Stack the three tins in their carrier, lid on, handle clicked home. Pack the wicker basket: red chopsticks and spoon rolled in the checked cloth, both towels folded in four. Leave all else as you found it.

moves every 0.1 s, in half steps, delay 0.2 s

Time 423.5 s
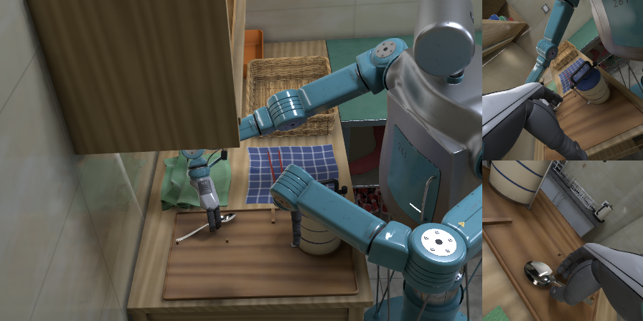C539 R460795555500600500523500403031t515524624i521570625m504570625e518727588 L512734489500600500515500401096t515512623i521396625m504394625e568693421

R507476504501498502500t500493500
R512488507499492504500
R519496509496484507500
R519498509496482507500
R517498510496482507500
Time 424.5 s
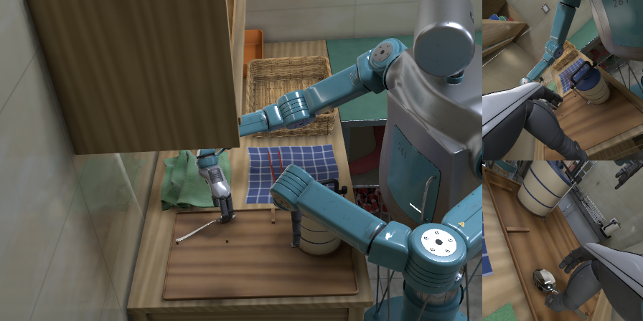C539 R467789558489599495543500410058t515510624i522583625m504584625e525736602 L512734489500600500515500401096t515512623i521396625m504394625e568693421

hold
hold
hold
hold
hold
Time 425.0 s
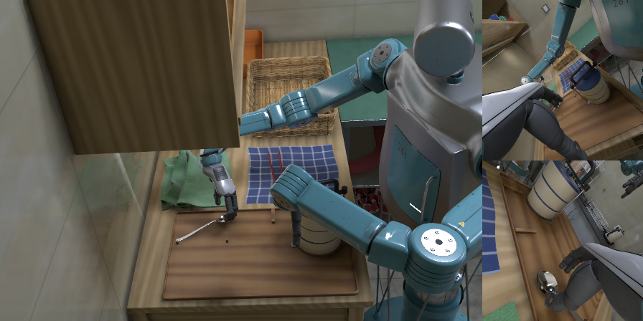C539 R468788559488599494547500412058t515510624i522583625m504584625e526737603 L512734489500600500515500401096t515512623i521396625m504394625e568693421

hold
hold
hold
hold
R499508498503502495500t500501500i500499500
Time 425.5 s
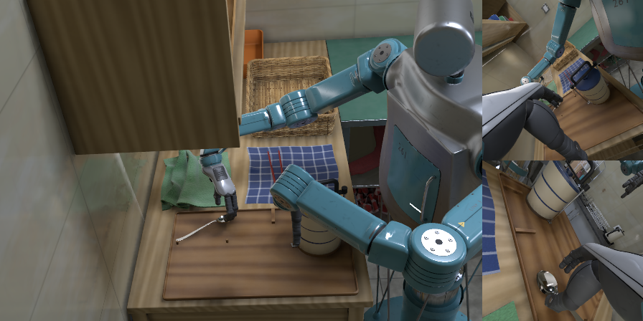C539 R468788559488599494547500412058t515510624i522583625m504584625e526737603 L512734489500600500515500401096t515512623i521396625m504394625e568693421

R499516496506502490500t500506500i499497500m500499500
R496520495507504488500t500502500m500498500
R496520495505504488500t500503500i500498500m500499500
R499516498504502493500t500499500m500498500
R502514499
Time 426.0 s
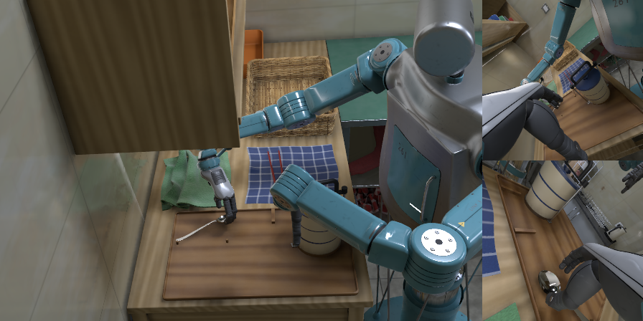C539 R468792558495600498545500411053t515514624i521581625m504583625e523734597 L512734489500600500515500401096t515512623i521396625m504394625e568693421

R500512500
R500512500
R500510500
R500512500
hold
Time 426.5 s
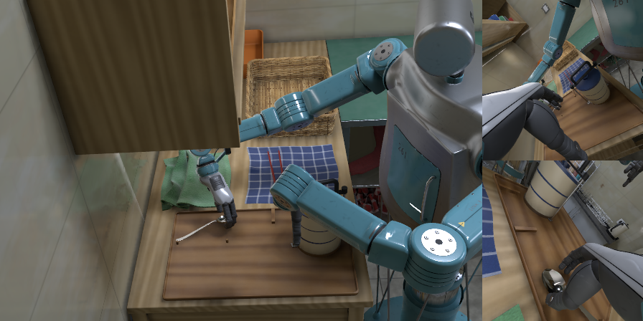C539 R468795558497600499545501411053t515513624i521581625m504581625e522734595 L512734489500600500515500401096t515512623i521396625m504394625e568693421

hold
hold
Rt500504500i500496500m500496500
Rt500510500i500490500m500491500
Rt500502500i500499500m500499500
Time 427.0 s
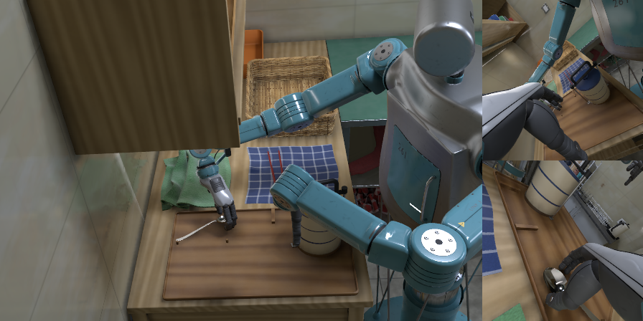C539 R468796558497600499545501411053t515513624i521580625m504581625e522734595 L512734489500600500515500401096t515512623i521396625m504394625e568693421

Rt500506500i500497500m500499500
Rt500501500i500497500m500497500
Rt500503500
Rt500504500i500495500m500495500
Rt499500500i499500500m500499500
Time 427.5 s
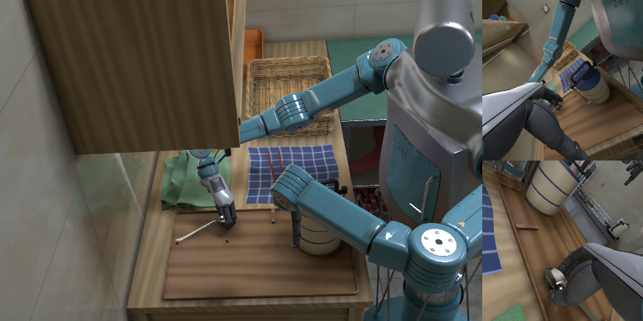C539 R468796558497600499545501411039t515520624i521573625m504575625e522734595 L512734489500600500515500401096t515512623i521396625m504394625e568693421

Rt500504500i500498500m500499500
Rt500508499i500495499m500497499
Rt501511498i500493499m500496499
Ri500493499m500496499
Rt500496501i500503501m500500501
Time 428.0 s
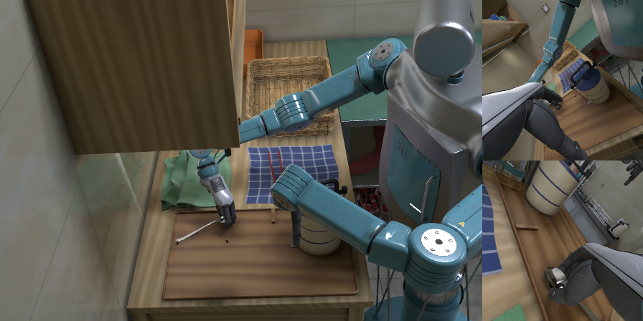C539 R468796558497600499545501411028t515526624i521568625m504570625e522734595 L512734489500600500515500401096t515512623i521396625m504394625e568693421

Rt499493502
hold
Rt500497500
hold
Rt500501500
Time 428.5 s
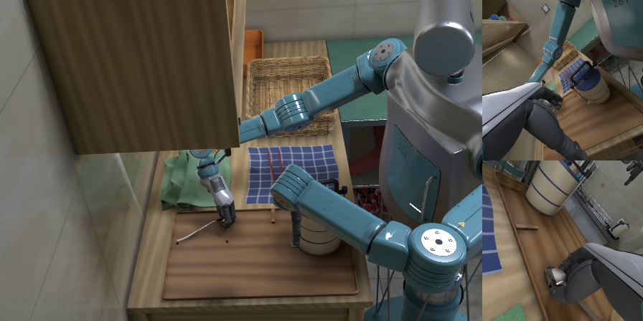C539 R468796558497600499545501411031t515524625i521569626m504569625e522734595 L512734489500600500515500401096t515512623i521396625m504394625e568693421

hold
hold
hold
hold
hold
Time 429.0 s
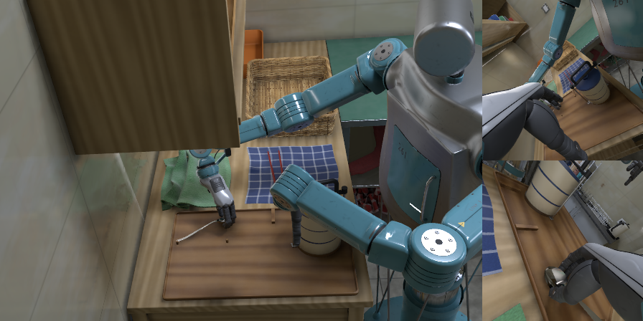C539 R468796558497600499545501411030t515524625i521570626m504569626e522734595 L512734489500600500515500401096t515512623i521396625m504394625e568693421

hold
hold
hold
hold
hold
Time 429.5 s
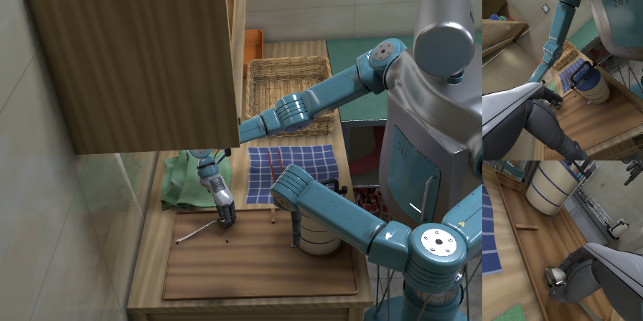C539 R468796558497600499545501411030t515524625i521570626m504569626e522734595 L512734489500600500515500401096t515512623i521396625m504394625e568693421

hold
hold
hold
hold
hold
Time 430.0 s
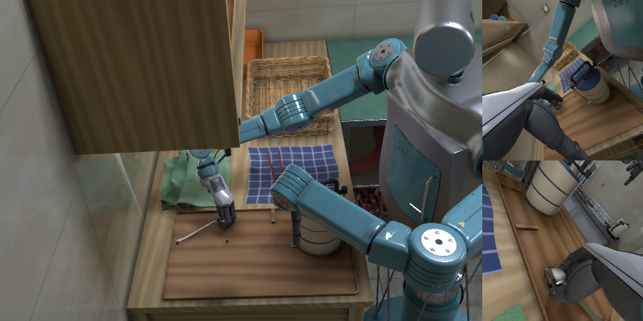C539 R468796558497600499545501411030t515524625i521570626m504569626e522734595 L512734489500600500515500401096t515512623i521396625m504394625e568693421

hold
hold
hold
hold
hold
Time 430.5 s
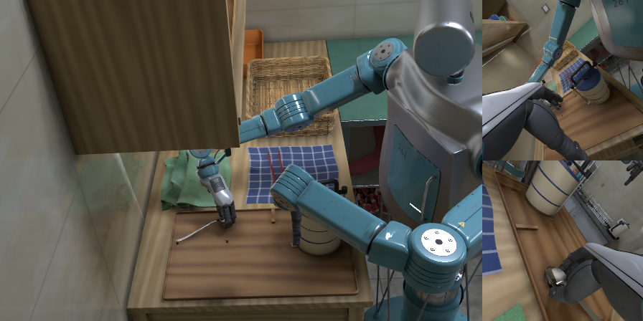C539 R468796558497600499545501411030t515524625i521570626m504569626e522734595 L512734489500600500515500401096t515512623i521396625m504394625e568693421

hold
hold
hold
hold
Rt500497500i500503500m500503500
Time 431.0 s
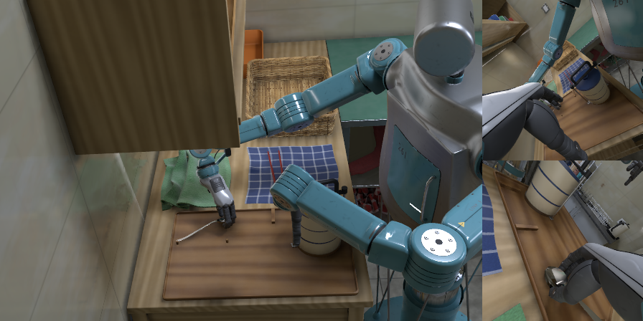C539 R468796558497600499545501411030t515524625i521570626m504569626e522734595 L512734489500600500515500401096t515512623i521396625m504394625e568693421

Rt500491500i500509500m500509500
Rt500489500i500510500m500510500
Rm500508500
hold
hold
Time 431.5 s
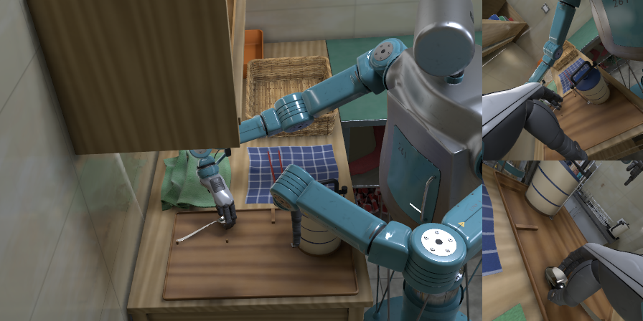C539 R468796558497600499545501411047t515516625i521578626m504578626e522734595 L512734489500600500515500401096t515512623i521396625m504394625e568693421

hold
hold
hold
hold
hold
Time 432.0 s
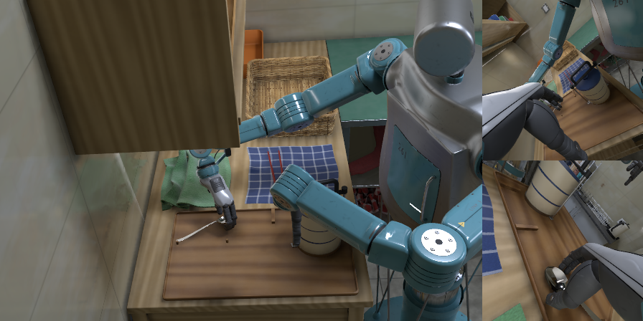C539 R468796558497600499545501411052t515513625i521580626m504581626e522734595 L512734489500600500515500401096t515512623i521396625m504394625e568693421

R500498500
hold
R500498500
R500498500
hold
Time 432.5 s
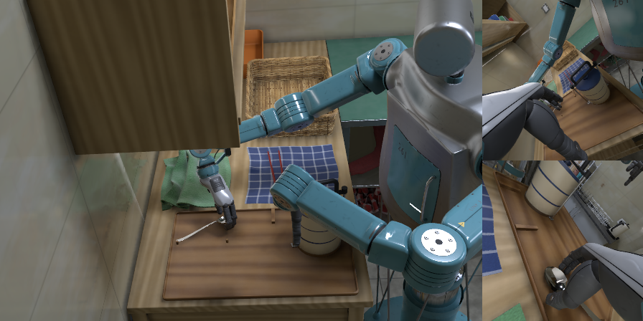C539 R468796558497600499545501411052t515513625i521580626m504581626e522734595 L512734489500600500515500401096t515512623i521396625m504394625e568693421

hold
hold
hold
hold
hold
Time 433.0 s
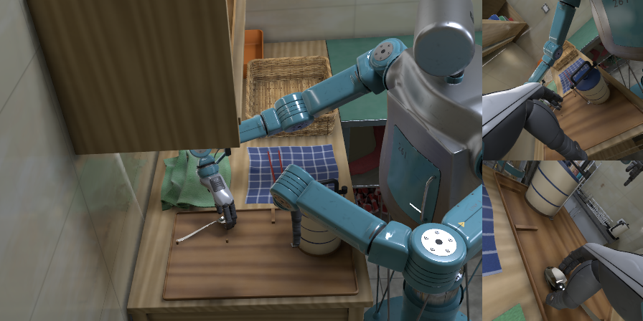C539 R468796558497600499545501411052t515513625i521580626m504581626e522734595 L512734489500600500515500401096t515512623i521396625m504394625e568693421

hold
hold
hold
hold
R501498498t500505500i500496500m500496500
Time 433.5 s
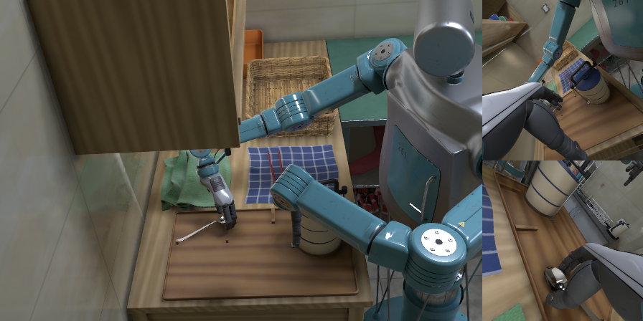C539 R468796558497600499545501411052t515513625i521580626m504581626e522734595 L512734489500600500515500401096t515512623i521396625m504394625e568693421

Rt500506500i500495500m500491500
R501500498t500506500i500495500m500494500
Rt500505500i500494500m500494500
Rt500505500i500494500m500496500
Rt500502499i500498499m500498499
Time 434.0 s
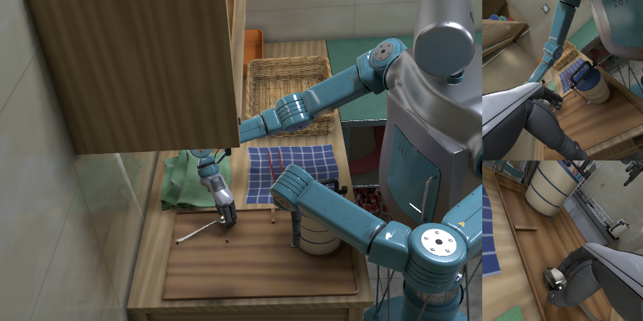C539 R469796558497600499545501411040t515519625i521575626m504574626e522734595 L512734489500600500515500401096t515512623i521396625m504394625e568693421

Rt500507499i500496499m500497499
Rt500502500i500499500m500499500
hold
Rt500502500i500499500
Rt500499500i501500500
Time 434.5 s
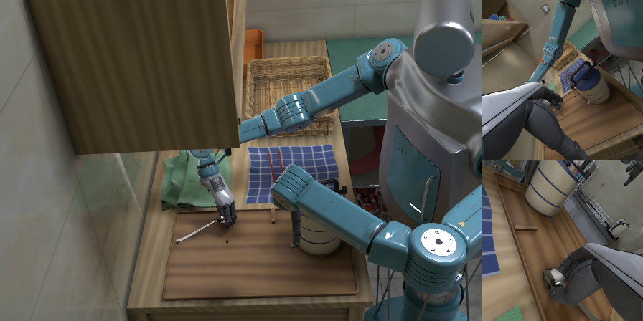C539 R469796558497600499545501411030t515525624i521570625m504569625e522734595 L512734489500600500515500401096t515512623i521396625m504394625e568693421

Ri500501500
Ri500501500
hold
hold
hold
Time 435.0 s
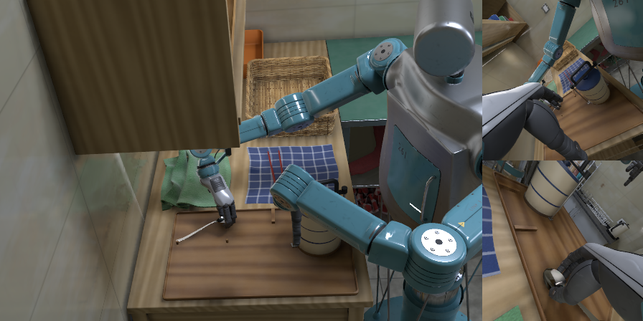C539 R469796558497600499545501411031t515524624i521570625m504570625e522734595 L512734489500600500515500401096t515512623i521396625m504394625e568693421

hold
hold
hold
hold
hold
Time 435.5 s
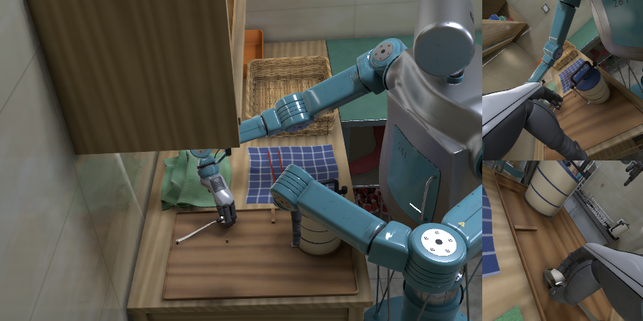C539 R469796558497600499545501411031t515524624i521570625m504570625e522734595 L512734489500600500515500401096t515512623i521396625m504394625e568693421

hold
hold
hold
hold
hold
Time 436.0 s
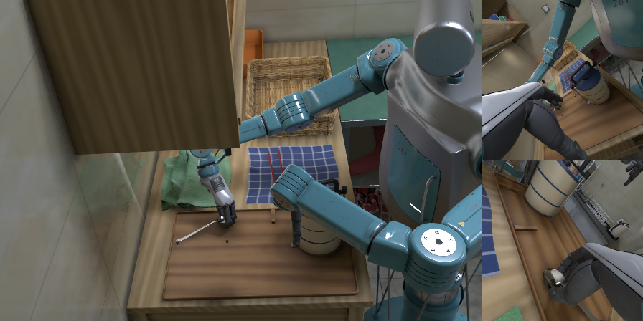C539 R469796558497600499545501411031t515524624i521570625m504570625e522734595 L512734489500600500515500401096t515512623i521396625m504394625e568693421

hold
hold
hold
hold
hold
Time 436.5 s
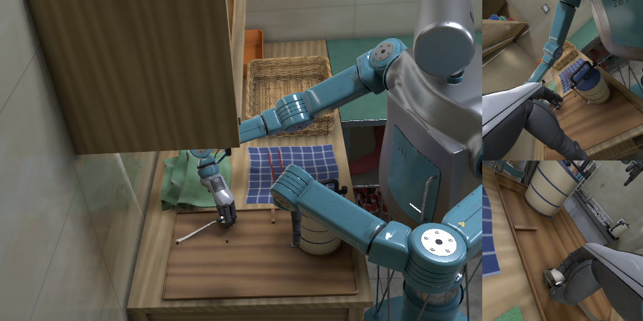C539 R469796558497600499545501411031t515524624i521570625m504570625e522734595 L512734489500600500515500401096t515512623i521396625m504394625e568693421

hold
hold
hold
hold
hold
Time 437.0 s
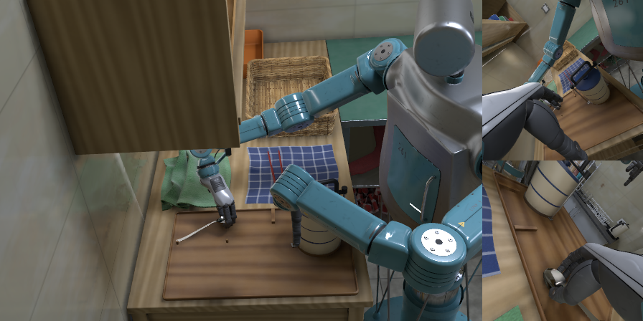C539 R469796558497600499545501411031t515524624i521570625m504570625e522734595 L512734489500600500515500401096t515512623i521396625m504394625e568693421

hold
hold
hold
hold
hold
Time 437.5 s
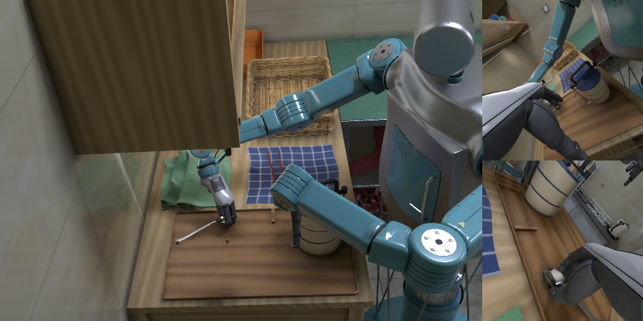C539 R469796558497600499545501411031t515524624i521570625m504570625e522734595 L512734489500600500515500401096t515512623i521396625m504394625e568693421

hold
R500496500
R501490502
R501488502
R500488500
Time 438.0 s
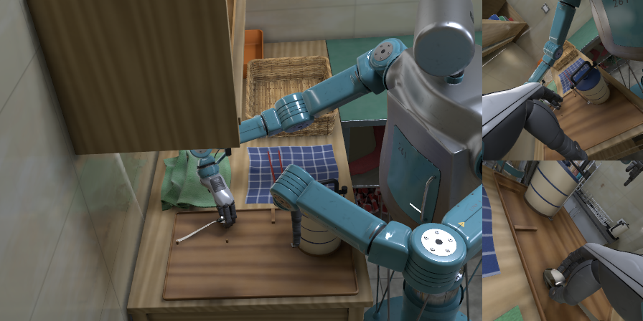C539 R469795558497600499545501411031t515524624i521570625m504570625e522734596 L512734489500600500515500401096t515512623i521396625m504394625e568693421

R500488500
R502488499
R502488501
R501488502
R500490500
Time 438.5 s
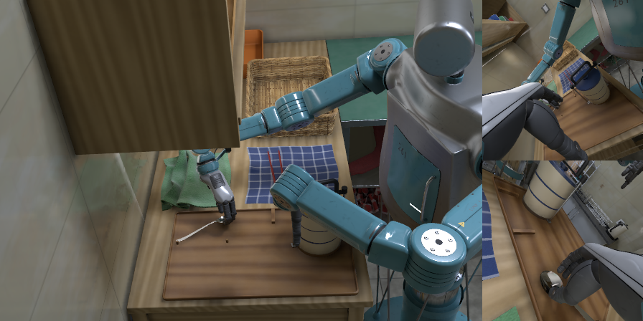C539 R469792558497600499545501411031t515524624i521570625m504570625e523734598 L512734489500600500515500401096t515512623i521396625m504394625e568693421

R500490500
hold
hold
R502500499
hold
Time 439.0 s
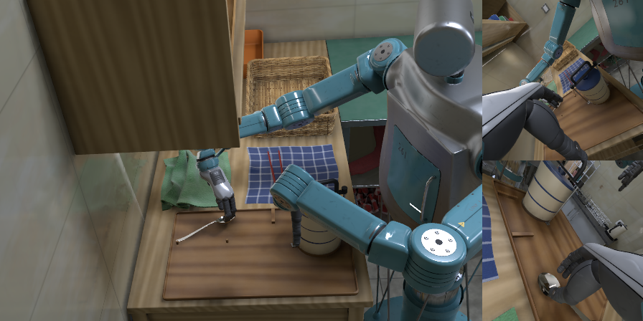C539 R469790558497600499545501411031t515524624i521570625m504570625e523734598 L512734489500600500515500401096t515512623i521396625m504394625e568693421

hold
hold
hold
hold
hold
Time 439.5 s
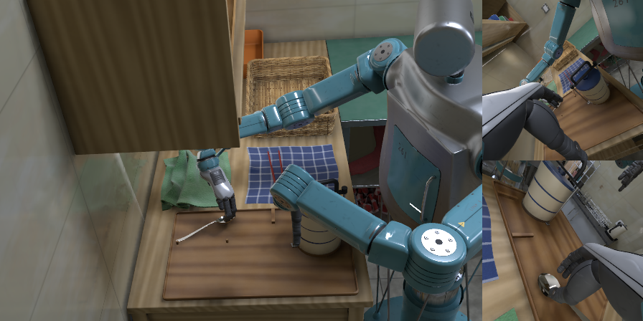C539 R469790558497600499545501411031t515524624i521570625m504570625e523734598 L512734489500600500515500401096t515512623i521396625m504394625e568693421

hold
hold
hold
hold
hold
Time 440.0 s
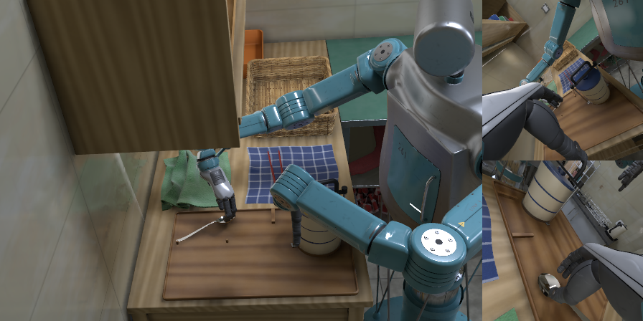C539 R469790558497600499545501411031t515524624i521570625m504570625e523734598 L512734489500600500515500401096t515512623i521396625m504394625e568693421

hold
hold
hold
hold
hold
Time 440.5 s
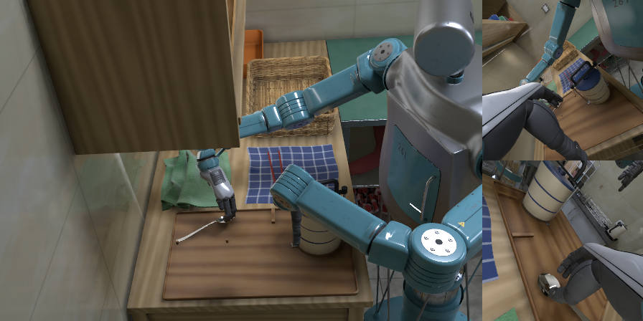C539 R469790558497600499545501411031t515524624i521570625m504570625e523734598 L512734489500600500515500401096t515512623i521396625m504394625e568693421

hold
hold
hold
hold
hold
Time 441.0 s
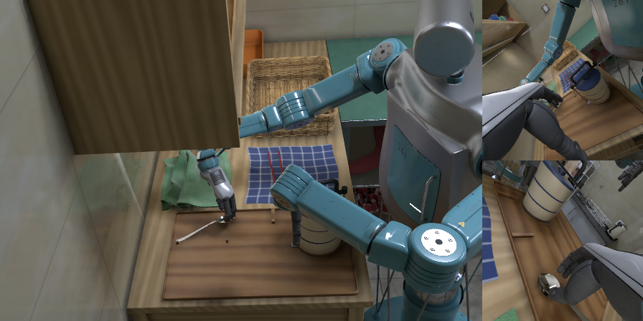C539 R469790558497600499545501411031t515524624i521570625m504570625e523734598 L512734489500600500515500401096t515512623i521396625m504394625e568693421

hold
hold
hold
hold
hold
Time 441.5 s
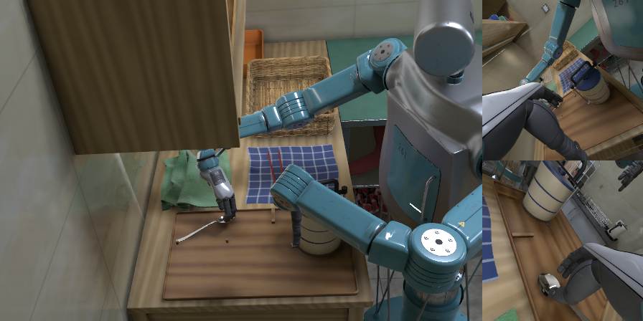C539 R469790558497600499545501411031t515524624i521570625m504570625e523734598 L512734489500600500515500401096t515512623i521396625m504394625e568693421

hold
hold
R501500498509502504500
R502500493519502507500
R502502491521504509500
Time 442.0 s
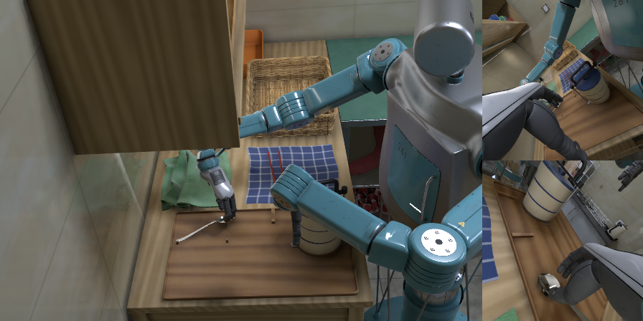C539 R469790558496600500545501410031t515524624i521570625m504570625e523735599 L512734489500600500515500401096t515512623i521396625m504394625e568693421

R502502491521504509500
R502502493521504509500
R502502493522504506500
R502502493522504506500
R502500491521502509500
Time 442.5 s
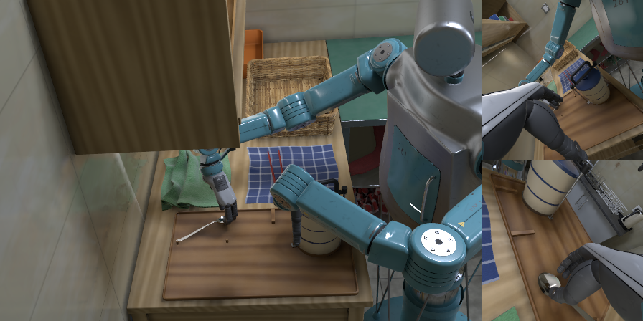C539 R469790557489597520541522411031t515524624i521570625m504570625e524736598 L512734489500600500515500401096t515512623i521396625m504394625e568693421

R504502491521502509500
R504504493521504507500
R501508498512502505500
R500512500
R501516502500500500500
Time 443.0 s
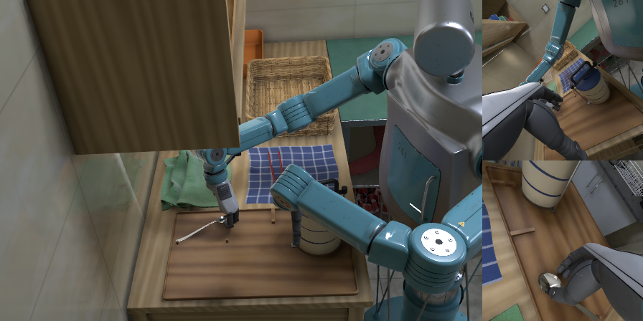C539 R470790556484591538536541416031t515524624i521570625m504570625e524736596 L512734489500600500515500401096t515512623i521396625m504394625e568693421

R501516502
R498514501
R498514501
hold
hold
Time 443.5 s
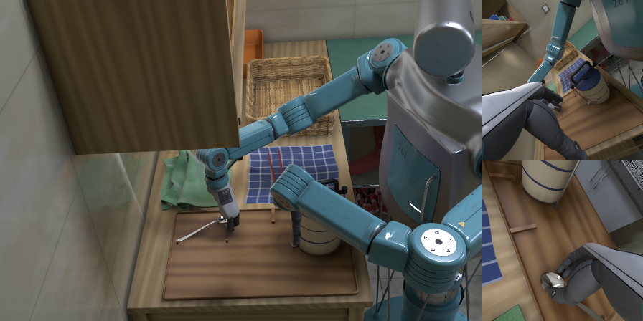C539 R470794556484591539536542417031t515524624i521570625m504570625e524737595 L512734489500600500515500401096t515512623i521396625m504394625e568693421

R500500500
hold
hold
hold
hold
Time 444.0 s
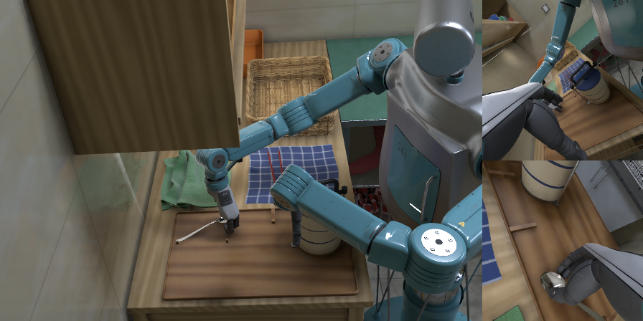C539 R470795556484591539536542417031t515524624i521570625m504570625e524737595 L512734489500600500515500401096t515512623i521396625m504394625e568693421

hold
hold
hold
hold
hold
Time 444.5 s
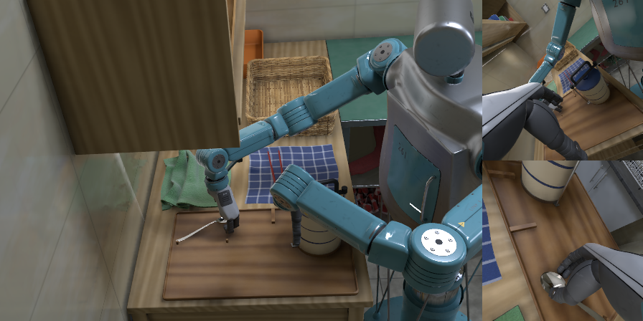C539 R470795556484591539536542417031t515524624i521570625m504570625e524737595 L512734489500600500515500401096t515512623i521396625m504394625e568693421

hold
hold
hold
hold
hold
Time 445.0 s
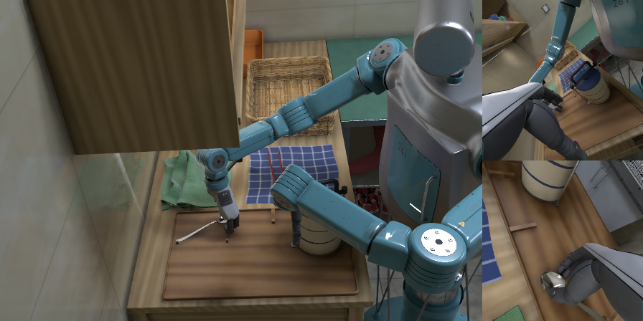C539 R470795556484591539536542417031t515524624i521570625m504570625e524737595 L512734489500600500515500401096t515512623i521396625m504394625e568693421

hold
hold
hold
hold
hold
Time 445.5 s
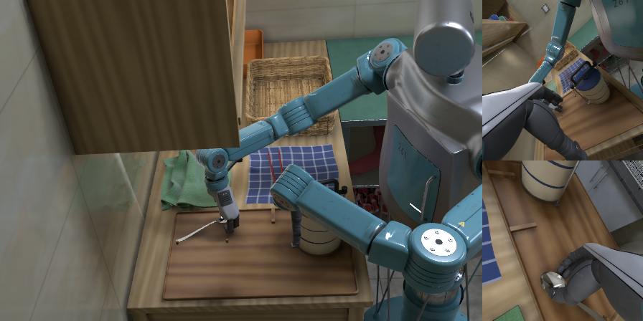C539 R470795556484591539536542417031t515524624i521570625m504570625e524737595 L512734489500600500515500401096t515512623i521396625m504394625e568693421

hold
hold
hold
R501502502t500502500i500499500m500498500
R499504504t500503500m500499500
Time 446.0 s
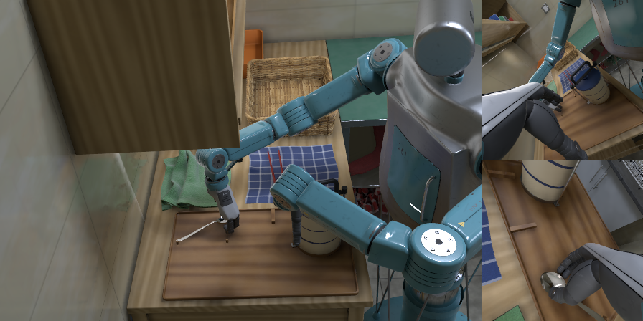C539 R470795556484591539536542417031t515524624i521570625m504570625e524737595 L512734489500600500515500401096t515512623i521396625m504394625e568693421

R497504505t501508498i500496499m500498499
R497504505t501510498i500494499m500497499
R497504505t501513496i499492498m500495498
Rt500507498i500495499m500497499
R501502502t500507498i500495499m500496499
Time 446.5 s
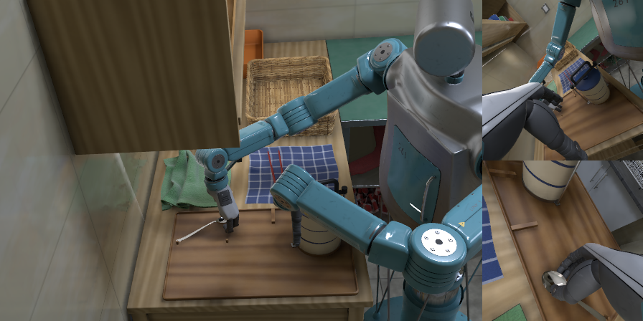C539 R469796557484591539536542417018t516532623i521565624m504567625e524737595 L512734489500600500515500401096t515512623i521396625m504394625e568693421

R500502500t499495503i500501502m500498502
R498504501i500496502m500493502
Rt499496503i500500502m500498502
R500504500t500501501i500497500m500495500
Rt500504500i500495500m500494499
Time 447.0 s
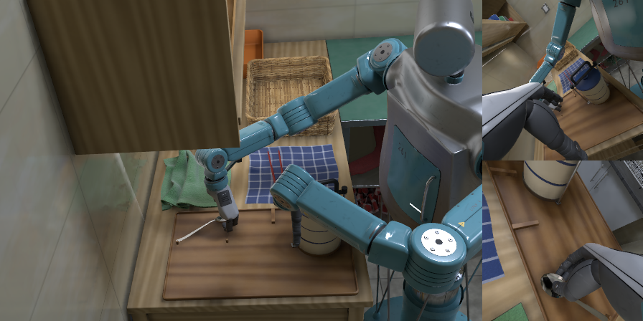C539 R469796557484591538536542417011t515534624i521559625m504560626e524737595 L512734489500600500515500401096t515512623i521396625m504394625e568693421

Rt500505500m500494500
R500502500t500505500i500496500m500495500
Rt500504500i500495500m500496500
Rm500499500
Rt500505498i500497499m500498499
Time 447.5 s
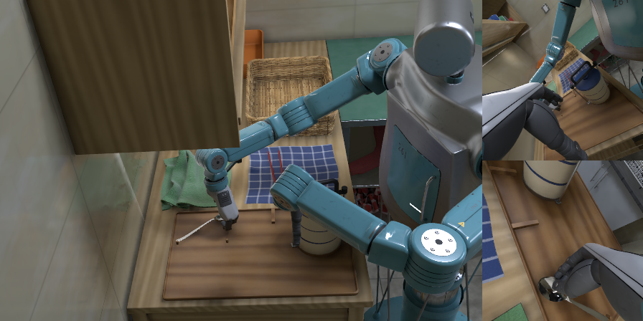C539 R469797557484591539536542417000t515538625i521553625m504553626e524737595 L512734489500600500515500401096t515512623i521396625m504394625e568693421

Rt501512496i499495497m500496498
Rt502516494i499492496m500495497
Ri499492496
Ri500490496m501494497
hold
